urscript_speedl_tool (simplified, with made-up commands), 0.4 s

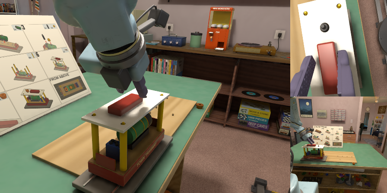R -5 125 357, 27 80 54, 89 0 -45, 34. Camera 295, 1 36 93, 100 -4 0

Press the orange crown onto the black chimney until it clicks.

speedl(in_tool([0.164, 0.052, 0.068, 0.26, -0.18, -0.52]), a=5)
rq_move(135)
